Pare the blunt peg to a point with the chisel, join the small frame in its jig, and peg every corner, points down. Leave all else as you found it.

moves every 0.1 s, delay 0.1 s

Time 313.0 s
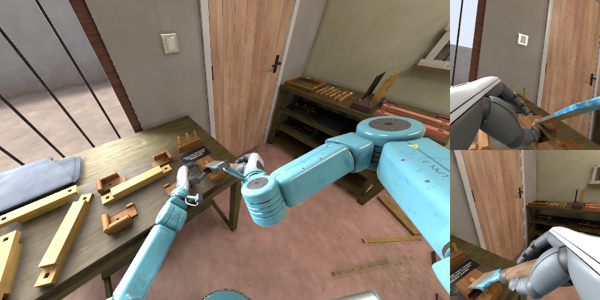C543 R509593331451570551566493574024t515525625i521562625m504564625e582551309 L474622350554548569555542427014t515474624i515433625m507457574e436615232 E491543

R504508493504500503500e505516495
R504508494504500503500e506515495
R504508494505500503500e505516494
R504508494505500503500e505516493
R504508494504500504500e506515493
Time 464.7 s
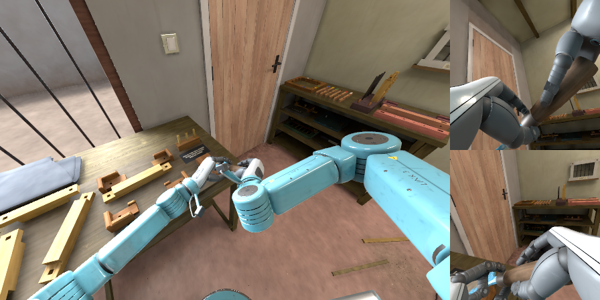C543 R510597332457567560578494562026t510522624i521561625m503566625e578559309 L503605340580543542491578438011t515472624i515436625m506456564e417605251 E491543

Rt500498500i500502500m500502500
Rt501495500i500507500m500506500
Rt503496500i500510500m501506500
Rt504499500
Rt503503500i500505500
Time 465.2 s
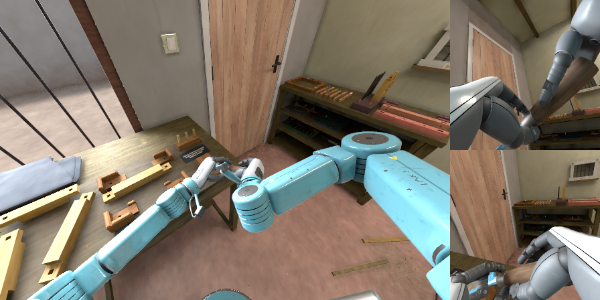C543 R510597332457567560578494563037t511517624i521568625m503572625e578559308 L503605340580543542491578438011t515472624i515437625m506455563e417605251 E491543

Rt502503500
hold
hold
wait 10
R500499498501495497500e505501498
R501497496501492495500e509502497
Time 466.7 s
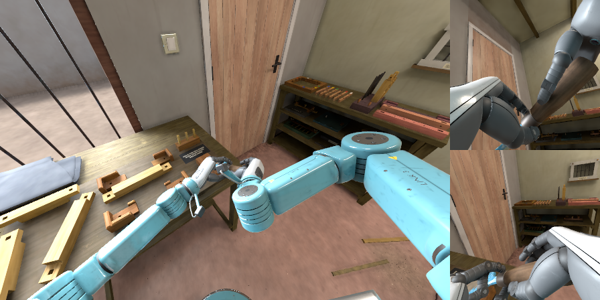C543 R510597332457567560577494563038t514520624i521573625m504573625e578559308 L503605340580543542491578438011t515472624i515437625m506455563e417605251 E491543

R501497497501494496500e507502497
hold
hold
R500501499
hold
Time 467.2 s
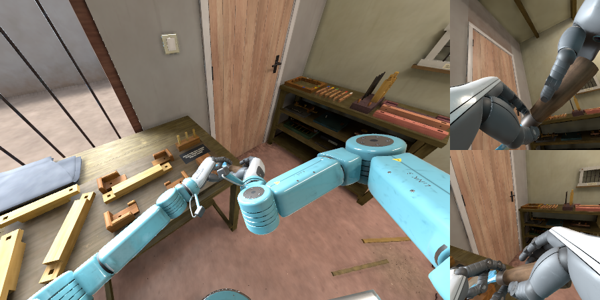C543 R511596331456568558572489568038t514520624i521573625m504573625e581559308 L503605340580543542491578438011t515472624i515437625m506455563e417605251 E491543

Re502508497
Re505522492
Re507533486
Re506535484
Re504535481
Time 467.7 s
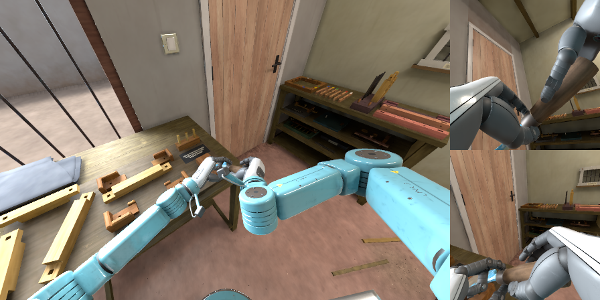C543 R511596331456569557572490568038t514520624i521573625m504573625e582567304 L503605340580543542491578438011t515472624i515437625m506455563e417605250 E491543

Re502535479
Re500535478
R499500500e498534477
Re495533475
Re494531474
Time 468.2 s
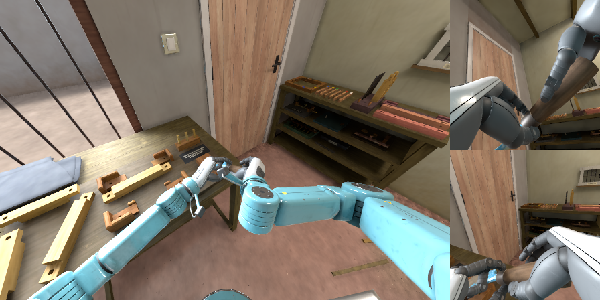C543 R510596331456569557572490568038t514520624i521573625m504573625e582585294 L503605340580543542491578438011t515472624i515437625m506455563e417605250 E491543

Re492531472
Re491527474
R500500500e494517483
R500500500501500500500
hold
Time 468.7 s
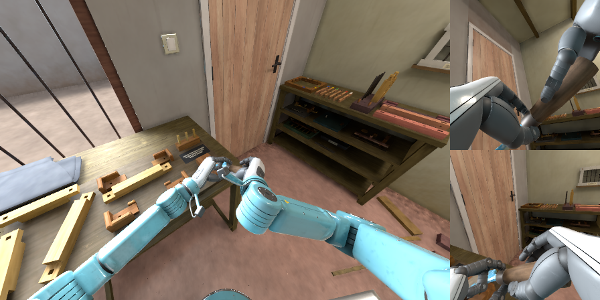C543 R511596331456569558572490568038t514520624i521573625m504573625e578599281 L503605340580543542491578438011t515472624i515437625m506455563e417605251 E491543

hold
R501500499501502502500
R502501498501505503500e494508491
R501502497501506504500
R501502498502506504500e491511488
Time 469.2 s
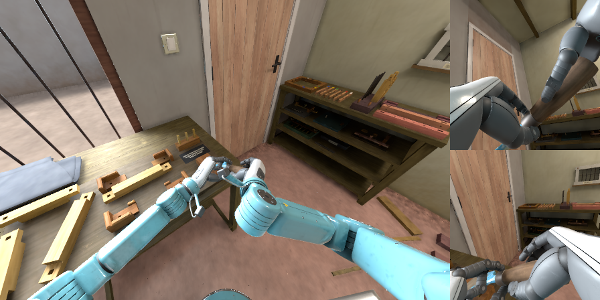C543 R511597331456567560575491565038t514520624i521573625m504573625e577600279 L503605340580543542491578438011t515472624i515437625m506455563e417605251 E491543

R502502498503505504500
R502503498504503504500e499509485
R501503497505502504500
R501503497505503503500e501508485
R501502498504502502500
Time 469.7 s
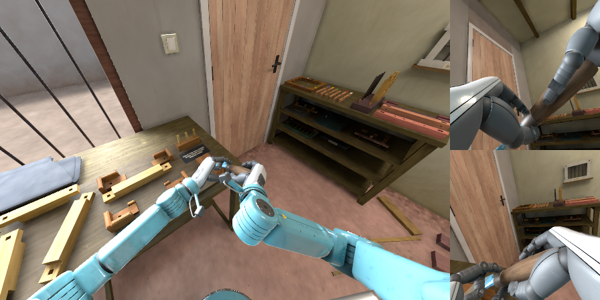C543 R512597330456559568580492559038t514520624i521573625m504573625e576605273 L503605340580543542491578438011t515472624i515437625m506455563e417605251 E491543

hold
hold
hold
R499501502t501505500i500496500m500495500e498502497
Re496504495
R499501502i500496500m500495500
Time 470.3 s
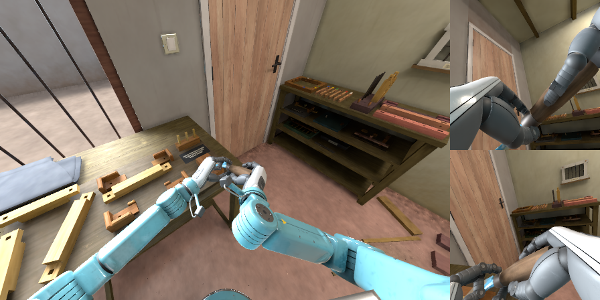C543 R512598330456557570581492558036t515521624i521572625m504573625e575606270 L503605340580543542491578438011t515472624i515437625m506455563e417605251 E491543

Rt500498500i500496500m500495500
Ri500496500m500495500
Ri500501500m500495500
Rt501506499i500499499m500499499
Rt502516497i500493498m500498498
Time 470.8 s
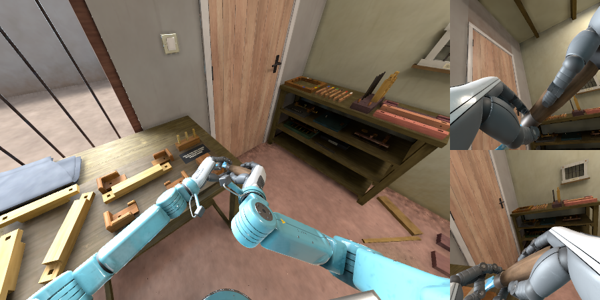C543 R512598331456557570581492558031t515520624i521567625m504565626e575607269 L503605340580543542491578438011t515472624i515437625m506455563e417605251 E491543

Rt502518496i500491498m500497498
Rt501513498i499493499
Rt501515497i499492498m501496499
R501499499 L500498499501500499500
R501496499502498499500e502501495 L500495499502499499500
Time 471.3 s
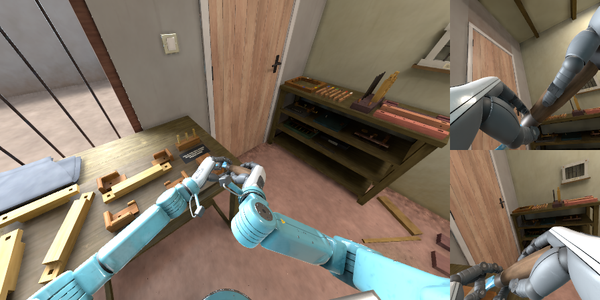C543 R512598330456557570581492558027t515524624i521566625m504566625e575607269 L503605340580543542491578438011t515472624i515437625m506455563e417605251 E491543

R502498498504497499500e506503490 L501495498504497500500
R504503497504498501500 L502499496504497501500
R505507496503498502500t501516496i499490497m500495498e512503485 L502503496503498502500
R503508497503498502500t501519495i499489497m500494498 L501503497503498502500
R502508497502499502500t501521494i499488496m500493497 L501504497503499501500
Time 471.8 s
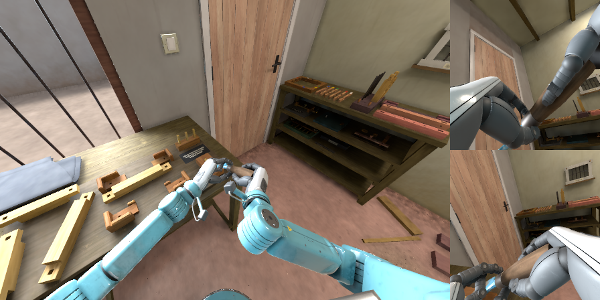C543 R513599329453553570579490561027t515524624i521567625m504566625e578608264 L504605339578542547492581441011t516472624i515437625m506455563e420608247 E491543

R502508498502499502500 L500503497502499501500
R502508499 L500504498502499501500
R502508499 L500504499
R501506499 L500503499
R500503500
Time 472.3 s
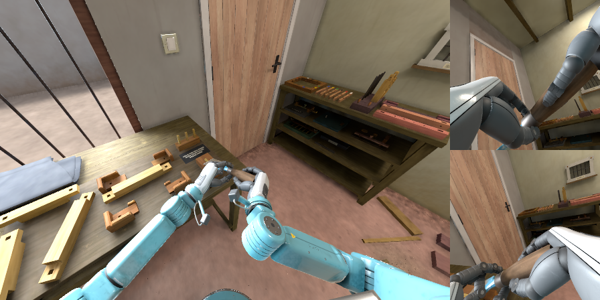C543 R514602329450550571578490562026t515524624i521566625m504565625e582608261 L504608338576541550492582444011t515473624i515437625m506455563e423610244 E491543

hold
hold
R501498501 L501497501
R502496502 L502495502
R503497504 L502495503
R502499504 L501497503
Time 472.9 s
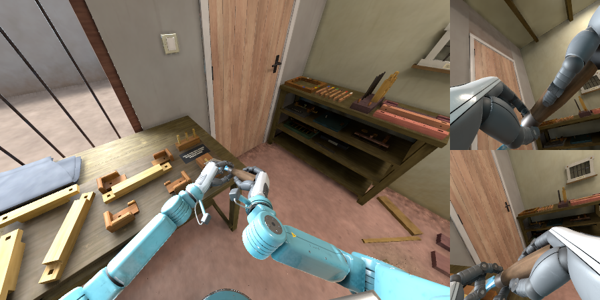C543 R514601329450550571578490562026t515525624i521567625m504565625e583608261 L505607339576542550492582444011t515473624i515437625m506455563e424610244 E491543

R501503502 L500500502
R501505501 L500502500
L500502500
R500502500
hold
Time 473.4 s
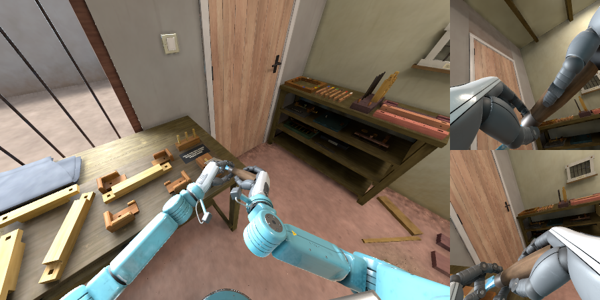C543 R515602330450550571578490562026t515525624i521566625m504565625e583608261 L505608340576541550492582444011t515472624i515437625m506455563e425610245 E491543

Rt501518495i500489497m501495498
Rt501520494i500487496m501494498
L500500499t500491498i501507498
Rt501517495i499490497m500495498 Lt501500500i500501500
Rt500513497i499492498m500496499 Lt500501500i500499500
Lt500501500i500498500
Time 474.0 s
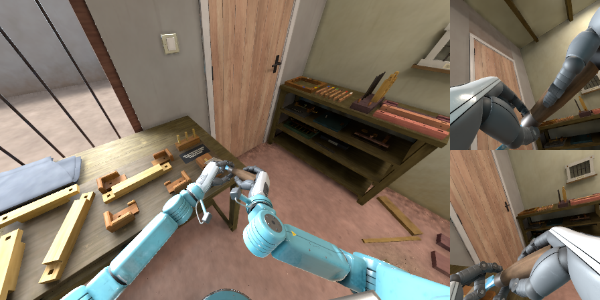C543 R515603330451550571578490562026t515525624i522566625m504566625e583608261 L505608340576541550492583444013t515473624i515436625m506455563e425610245 E491543

R500500500 Lt500501500i500498500
Lt501502500i500497500
Lt501504499i500495500m500502503
Li500495500m500502507
Lt500502500i500496500m500502507
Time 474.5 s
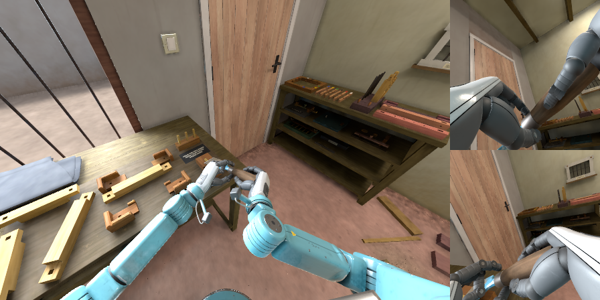C543 R515603330451550571578490561027t514524624i522567625m504566625e583608260 L505608340576541550492583444018t515477624i515433625m506455564e425610245 E491543

Li500497500m500500506
Lm500499505
hold
Rt502516496i499490497m500495498 L498499499
Rt503518495i499489497m500494498 L495498497
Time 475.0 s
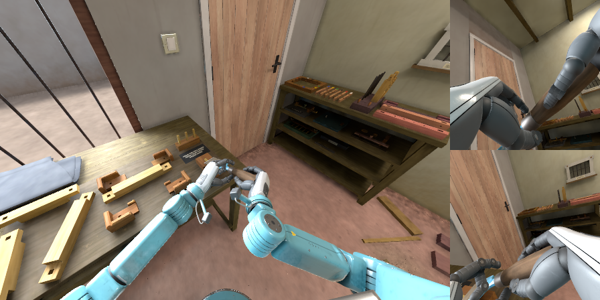C543 R515603330451550571578490561027t514524624i522567625m504566625e583608260 L505608340576541550492582444022t515479624i515428625m506457573e425610245 E491543

Rt503521494i499487496m500493497 L491496494
L486493491
Rt502522494i499486496m501492498 L481493491498499499500
L478496494497496497500
L477501500495494494500
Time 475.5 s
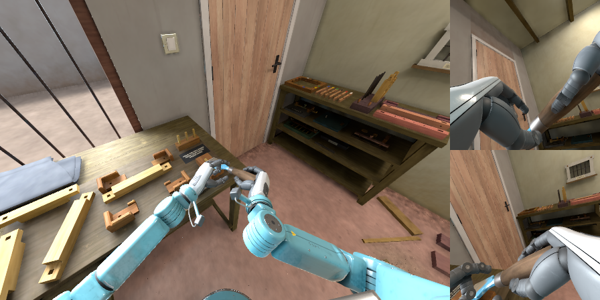C543 R515603330451550571578490562026t515525624i521566625m504566625e583608260 L499606336576542550492582443022t515479624i515428625m506456574e418609242 E491543

L479507507493491492500
L480513513491489490500
L481516516490488489500
L481518517490487489500
L482518518490487489500
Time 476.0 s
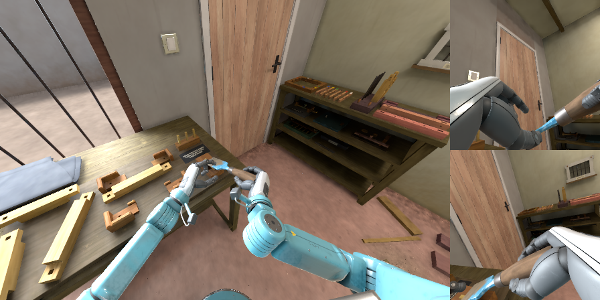C543 R515603330451550571578490561026t515525624i521566625m504566626e583608261 L488610341574538556514573433022t515479624i515428625m506456574e423612235 E491543

L482517518490487488500
L482517518489487488500
L483517517490487489500
L484515516491488490500
L487512513492491492500
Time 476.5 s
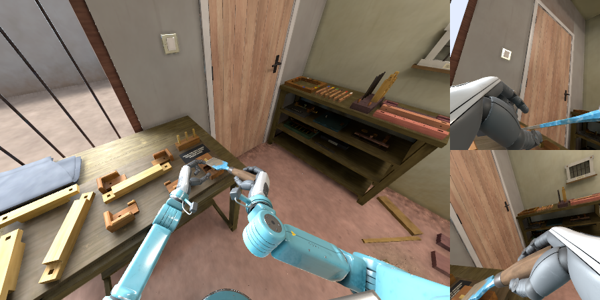C543 R515603330451550571578490561026t515525624i521566625m504566626e583608261 L478619350567534566544554428022t515479624i515428625m506456574e437614233 E491543

L490509509494493494500
L493505506496495496500
hold
hold
hold
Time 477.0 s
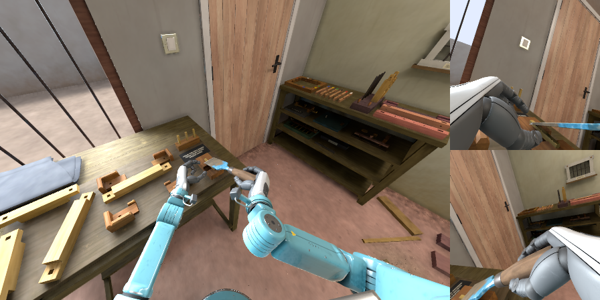C543 R515603330451550571578490561026t515525624i521566625m504566626e583608260 L474623355563534570557542429022t515479624i515428625m506456574e443614234 E491543

hold
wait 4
Le496500501
hold
Le494500501
Le493499502
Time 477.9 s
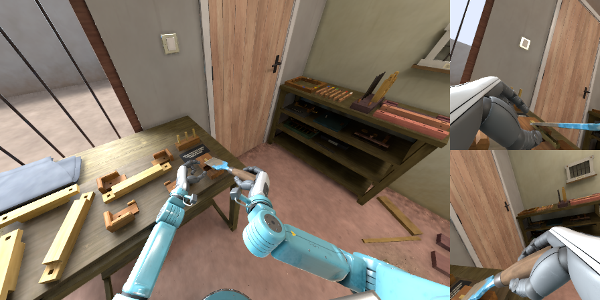C543 R515603330451550571578490561026t515525624i521566625m504566626e583608260 L474623355563534570556542429022t515479624i515428625m506456574e443614234 E491543

L500500500e492499502
Le489499503
Le484499504
Le477498507
Le470495511
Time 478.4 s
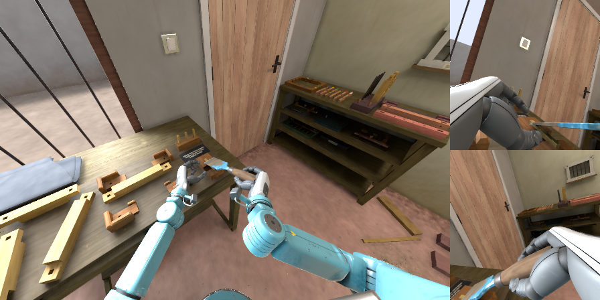C543 R515603330451550571578490561026t515525624i521566625m504566626e583608260 L474623355563534570556542429022t515479624i515428625m506456574e437614235 E491543

L500500500e466492514
L501500501t500496500i500502500e470490516
R499499497498502502500 L504502503t500495500i500503500e486493513
R498499495497504503500 L507503506t500495500e500497510
R499499496 L510504507i500503500e506498510
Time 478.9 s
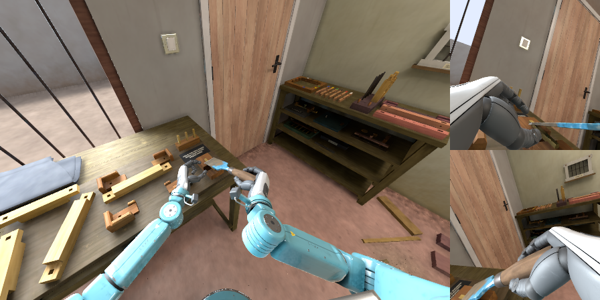C543 R514603329451550571579492560026t515525624i521566625m504566626e582608260 L475624356563534570556542429018t515476624i515429625m506456574e424611242 E491543

R501499497499501501500 L510504507499500499500i500501500e506498511
L510503507t501493498i501507499m500500498
L509504507t500499500i500499500m500500501
R500499500t503521494m500492497 L510503508t500494499i500505499m500500499
L510503508t499503501i499499501m500500501
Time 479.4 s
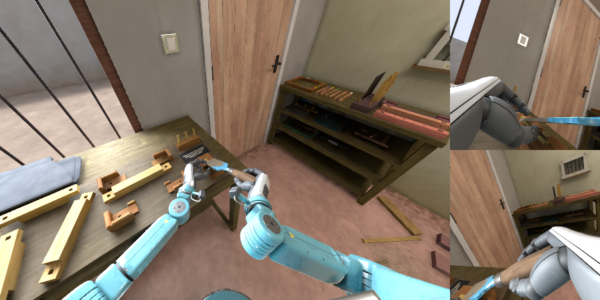C543 R514603328452551571581494559026t515525624i521566625m504566626e581609260 L480625360563534570557541429011t516471624i516433625m506456574e428610247 E491543

L510503508t500498500i500503500
L508503507499500499500t500504501i500498501
L506507505494500496500i500499500
L504509505491500494500t499506501
L503511503492500494500t497507501
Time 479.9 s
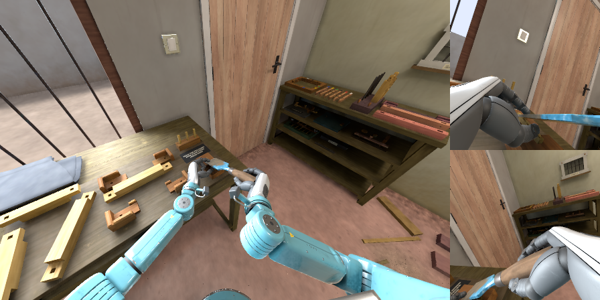C543 R514603329452551572581494559026t515524624i521566625m503565625e581609260 L483626363564535568558535427009t517469623i516433625m507456574e432609251 E491543

L502511502493500496500t497509502i499500500
L503512501494500497500t497510502
L503513501494500497500t497511502i498500500
Lt497512502
Lt496513502
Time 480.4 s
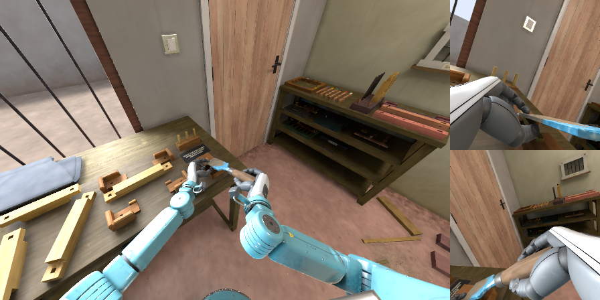C543 R514603329452551572581494559026t514524624i521566625m503565625e581609260 L482627363568535565560524424010t517469623i516431625m507456574e431608252 E491543

Li497502500
Lt495514502
Lt494515503i497502500
R500499502 L503513501t494516503
R498500504 L502513502t494516503i497502500
R497501506 L502513504t494517502
R496501508 L501514505
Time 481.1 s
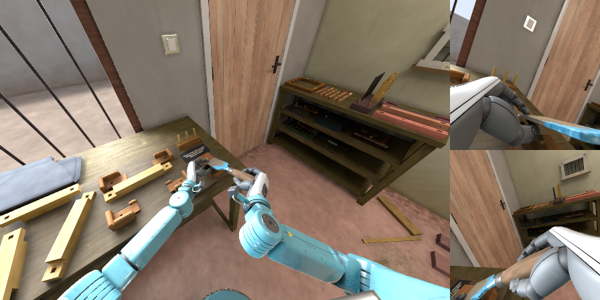C543 R514602330452550572581494559026t514524624i521566625m503565625e580609261 L482627364568535565560524424011t516471624i515433626m507456574e430608252 E491543

R495502509 L501514505t493517501
R494503510e496499507 L501514506t493516501
R494504510t505522494 L501514506
Li498499499
L504514503t491511500i498498499
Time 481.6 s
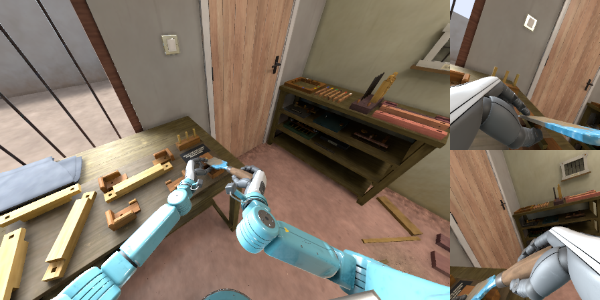C543 R512602331452550572581494558026t514524624i521565625m503565625e579609263 L480627366568535564560523423017t517477625i515434626m507456574e429607254 E491543

Lt491510500
Lt490509500
Li499499500
R500503503 L505510501500499502500t489508500
R502502498 L506504500502499504500t489507500i499500500
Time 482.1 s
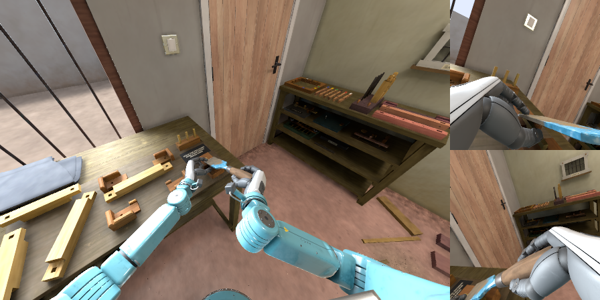C543 R512602331452550572581494559026t514524624i521566625m503565625e578609263 L480627366569535564560523423018t518477625i515432625m507456574e429607254 E491543

R504501495 L508501499503498505500t488506500
R504500495 L509502498503499504500
R504500496 L510503498502499503500t490505500i500501500
R503500498 L510504498502499503500
R503500499 L510507499499500500500
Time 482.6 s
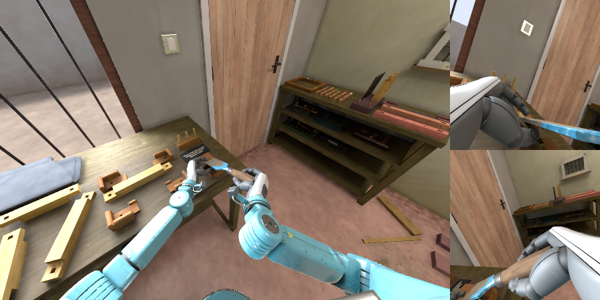C543 R514602329452551572581494559026t515524624i521566625m503565625e580609261 L482626364566536566559529425014t513473624i515432625m507456574e431608252 E491543

L509511501495500497500
L507514502492500494500t495512501
L507515503491500494500t495514502
L507515503493500496500t494516502
Lt494517503
